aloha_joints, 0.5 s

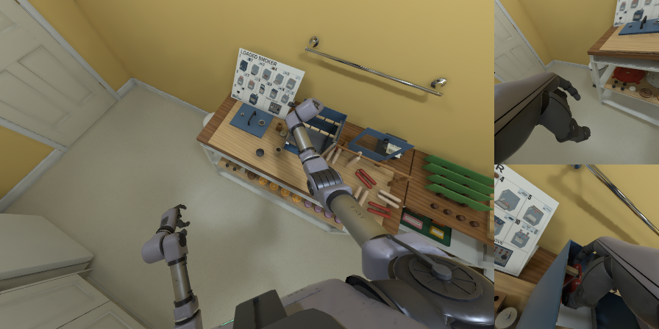R joints 34 13 50 -30 -56 65, 644 -504 223, 13 -14 -98, 52 -83 19, 39, tips 15 7 124, 23 78 126, 5 44 65, -12 42 58, -28 40 52. L joints -22 1 114 11 -54 10, 362 238 126, 2 -27 -96, -99 -13 1, 36, tips 15 -11 124, 24 -81 126, 5 -43 74, -11 -40 66, -27 -38 59. Torso joints 708. Base. Camera 213 -18 935, 34 -12 -93, -33 -94 0
[-0.376, 0.025, 1.987, 0.188, -0.948, 0.181, 0.38, 0.015, -0.011, 0.124, 0.024, -0.081, 0.126, 0.005, -0.043, 0.074, -0.011, -0.040, 0.066, -0.027, -0.038, 0.059, 0.600, 0.228, 0.868, -0.532, -0.977, 1.136, 0.41, 0.015, 0.007, 0.124, 0.023, 0.078, 0.126, 0.005, 0.044, 0.065, -0.012, 0.042, 0.058, -0.028, 0.040, 0.052, 0.708, 0.000, 0.000, 0.000]

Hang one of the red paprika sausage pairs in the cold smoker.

[-0.375, 0.023, 1.987, 0.187, -0.948, 0.181, 0.38, 0.015, -0.010, 0.124, 0.023, -0.081, 0.126, 0.005, -0.043, 0.074, -0.011, -0.040, 0.065, -0.027, -0.038, 0.059, 0.588, 0.235, 0.990, -0.491, -1.072, 1.072, 0.44, 0.015, 0.008, 0.124, 0.024, 0.087, 0.125, 0.005, 0.044, 0.065, -0.012, 0.042, 0.058, -0.027, 0.040, 0.052, 0.708, 0.000, 0.000, 0.000]
